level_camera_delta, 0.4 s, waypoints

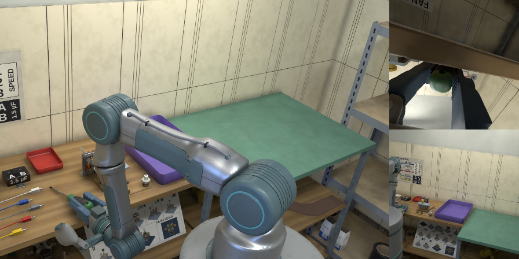R -260 899 1081, -74 3 68, -68 0 -74, 31. Camera 930, 6 48 87, 99 -12 0

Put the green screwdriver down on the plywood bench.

R500511500500500499470
